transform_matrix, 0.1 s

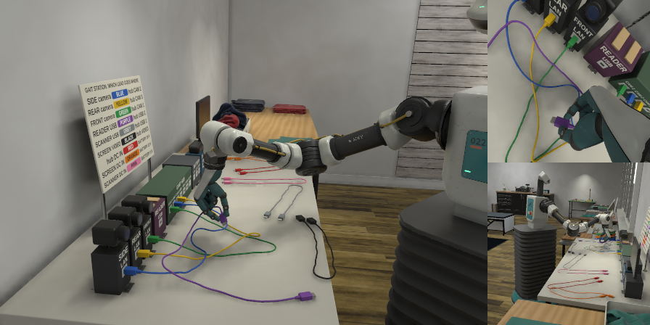R 408 -516 884, -39 35 -85, 64 -56 -53, 5, tips 17 32 124, 16 59 125, 6 45 62, -10 43 56, -22 42 50. Base. Camera 969 281 1325, -60 -75 -28, -79 62 2
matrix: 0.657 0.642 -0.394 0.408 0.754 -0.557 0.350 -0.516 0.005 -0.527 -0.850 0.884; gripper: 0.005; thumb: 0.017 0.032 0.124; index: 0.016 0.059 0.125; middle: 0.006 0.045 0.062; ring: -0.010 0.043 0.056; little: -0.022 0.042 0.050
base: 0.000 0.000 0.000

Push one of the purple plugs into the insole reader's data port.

matrix: 0.822 0.514 -0.247 0.424 0.569 -0.717 0.403 -0.534 0.030 -0.471 -0.881 0.881; gripper: 0.000; thumb: 0.018 0.046 0.119; index: 0.018 0.044 0.120; middle: 0.006 0.044 0.063; little: -0.021 0.042 0.050
